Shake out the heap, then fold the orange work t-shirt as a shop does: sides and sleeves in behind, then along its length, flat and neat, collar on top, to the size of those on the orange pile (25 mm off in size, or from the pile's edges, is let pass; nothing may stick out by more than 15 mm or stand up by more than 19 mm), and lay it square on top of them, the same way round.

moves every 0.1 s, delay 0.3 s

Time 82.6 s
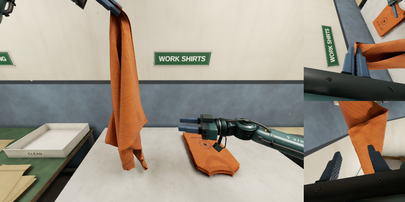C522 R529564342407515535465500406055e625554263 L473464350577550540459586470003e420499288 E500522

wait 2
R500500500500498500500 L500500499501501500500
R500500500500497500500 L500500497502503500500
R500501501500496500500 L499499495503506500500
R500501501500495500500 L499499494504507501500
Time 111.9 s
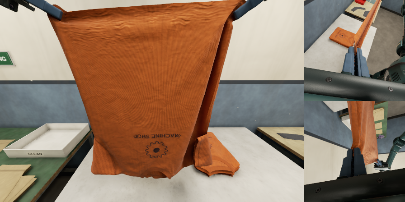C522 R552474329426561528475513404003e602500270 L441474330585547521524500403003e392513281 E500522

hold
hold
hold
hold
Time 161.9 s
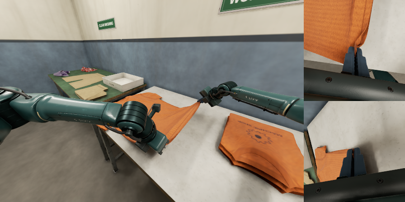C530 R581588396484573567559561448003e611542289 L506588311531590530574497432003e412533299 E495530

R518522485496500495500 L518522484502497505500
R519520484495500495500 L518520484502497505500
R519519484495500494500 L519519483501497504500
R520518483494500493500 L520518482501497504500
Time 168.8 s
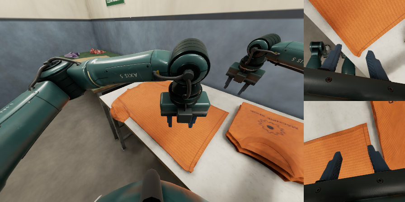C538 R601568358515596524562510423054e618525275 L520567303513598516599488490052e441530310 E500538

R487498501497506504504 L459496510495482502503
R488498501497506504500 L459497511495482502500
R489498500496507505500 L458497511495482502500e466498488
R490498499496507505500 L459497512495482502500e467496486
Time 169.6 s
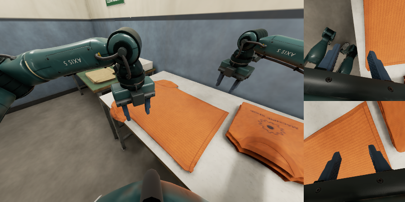C538 R590566359504599512546509411058e611524282 L484564312503600506590495542058e410526303 E500538

R495498496498508501500 L460497517499481501500e475501483
R495498496498508500500 L461496518500481501500
R496498496498509500500 L461496519500481500500
R497498496498509500500 L460496519500481500500
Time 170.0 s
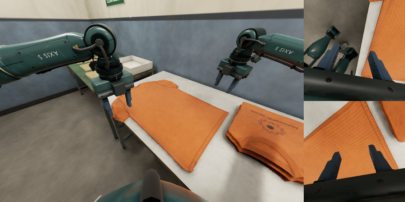C538 R587565358500600508537508407061e610523284 L468562318501600500576500565061e398524296 E500538

R497498496498508501500 L460497520500481500500
R498498495498508501500 L461497521501481501500
R499498495498509500500 L461496522501481501500
R499499494498509500500 L461496523500481500500
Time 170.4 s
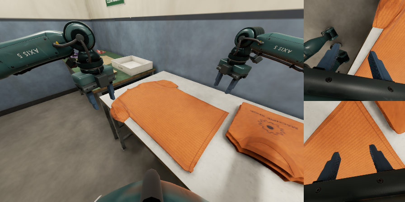C538 R585564356501600506525505403061e610523284 L451561326500600499555500583061e389525289 E500538

R499499494499508500500 L461496524500482500500
R500498493499508501500 L461497524500481501500
R501498493498508501500 L463496523501482501500
R501498494498507500500 L469497520501485500500
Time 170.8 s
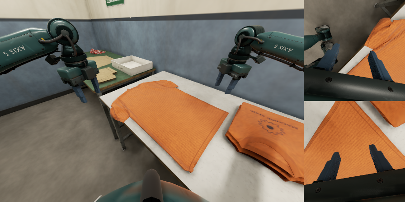C538 R584564354500600503513503401061e610522284 L435560335500600500531500595061e384526285 E500538

R501499496499505500500 L477498515500489500500
R501500498 L488499508500494501500
R501500499500501500500
hold
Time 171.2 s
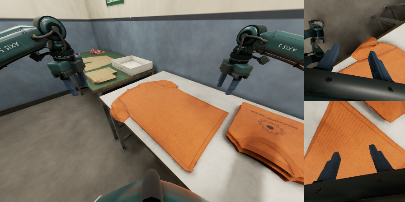C538 R584563351500600501501501400061e611522282 L420558345500600500506500600061e383526284 E500538

hold
hold
B502503496
B507509488
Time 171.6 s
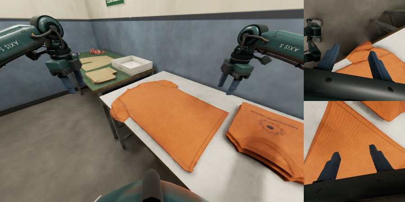C538 R585563351500600501499501400061e611522282 L417558347500600500501500600061e384526284 E500538

B512515479
B517521471
B520526464
B523531458
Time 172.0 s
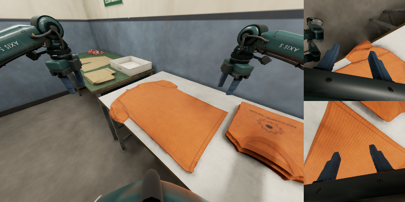C538 R585563351500600501499501400061e611522283 L417558347499600500501500600061e384526283 E500538

B526533453
B528535451
B529535450
B529535451
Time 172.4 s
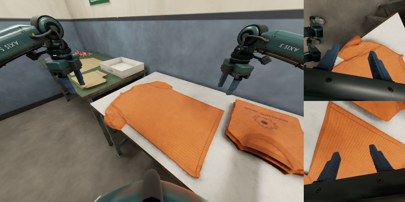C538 R585563351500600501499501400061e612522283 L417558347500600500501500600061e384526281 E500538

B527533453
B524531457
B521527462
B517522469
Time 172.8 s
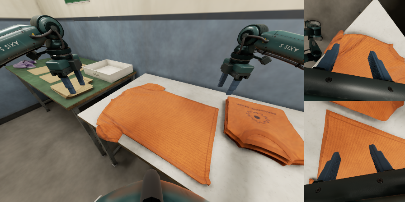C538 R585563351500600501499501400061e612522282 L417558347500600500501500600061e385526281 E500538

B513517477
B508511485
B504505493
B501503495
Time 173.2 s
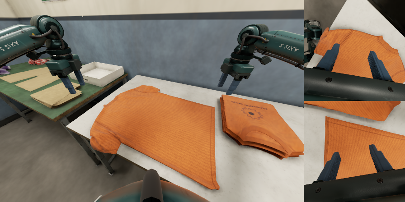C538 R585563351500600500499500400061e612522282 L417558347500600500501500600061e384526282 E500538

B501507492
B503513485
B505519478
B506525472
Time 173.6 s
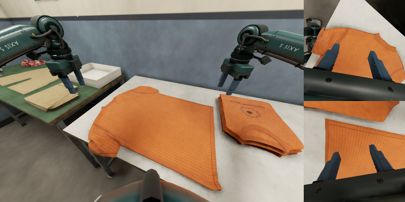C538 R585563351500600501499501400061e611522282 L417558347499600500501500600061e383526284 E500538

B507529468
B508532464
B510534460
B510536458
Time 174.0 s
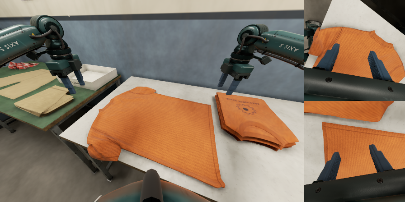C538 R585563351500600501499501400061e612522283 L417558347499600500501500600061e384526282 E500538

B510538456
B510538456
B510537458
B509535460
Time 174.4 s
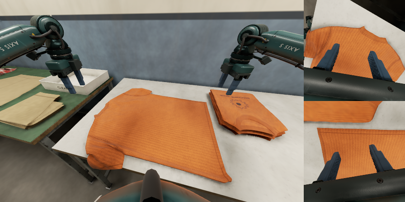C538 R585563351500600501499501400061e612522283 L417558347499600500501500600061e385526282 E500538

B508532463
B508529466
B507525471
B505521476
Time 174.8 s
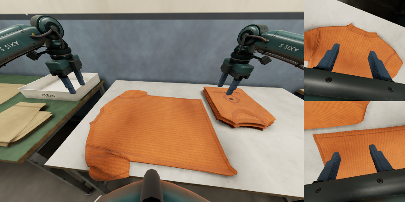C538 R585563351500600501499501400061e612522283 L417558347500600500501500600061e385526282 E500538

B503515483
B502509489
B501504495
hold
